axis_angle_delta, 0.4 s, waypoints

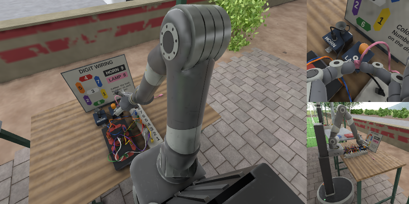R 518 133 912, 51 49 -71, 71 -70 3, 7, tips 0 -18 157, 30 116 164, 0 13 159, -30 121 161. Base. Head -26 53. Camera 7 124 1558, 54 -26 -80, -44 -90 0

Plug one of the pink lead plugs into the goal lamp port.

position: 0.2 0.4 -0.2; rotation: 0.11 0.17 0.98 0.2; gripper: 0.0; thumb: 0.0 2.2 -1.5; index: 0.0 0.5 -0.4; middle: 0.0 -3.4 -2.7; ring: 0.0 0.5 -0.5
base: 0.0 0.0 0.0
